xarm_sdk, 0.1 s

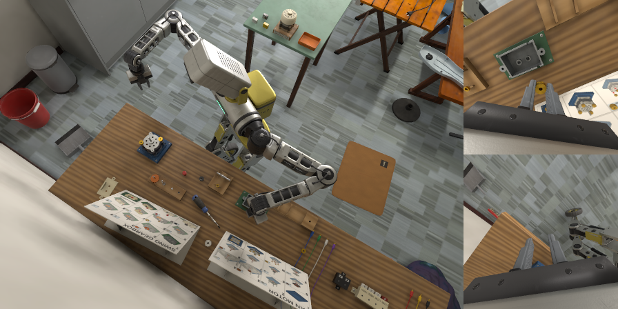R 358 -386 161, 0 0 -100, -100 7 0, 30. L 179 450 114, 0 1 -100, 11 99 1, 21. Base. Camera 407 579 1394, -20 -31 -93, -88 48 3
right.set_servo_cartesian([358.3, -385.8, 161.3, -180.0, 0.1, -94.1])
right.set_gripper_position(232)
left.set_servo_cartesian([178.8, 449.5, 113.6, 179.5, -0.1, 173.8])
left.set_gripper_position(159)
base.move(0.0, 0.0, 0.0)

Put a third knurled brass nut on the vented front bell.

right.set_servo_cartesian([358.4, -385.8, 161.7, -179.9, 0.1, -94.1])
left.set_servo_cartesian([206.6, 399.0, 114.6, 180.1, 0.0, 182.3])
left.set_gripper_position(0)
